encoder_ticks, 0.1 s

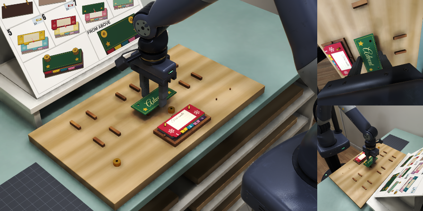R joints -23 41 90 -1 48 100, 481 176 69, 1 0 -100, 97 23 1, 49. Torso joints 539. Camera -330 701 843, 64 -43 -64, -57 -82 -2
1787,2520,3068,2040,2596,3185,49,539

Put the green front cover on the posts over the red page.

1773,2453,3162,2039,2570,3212,43,539
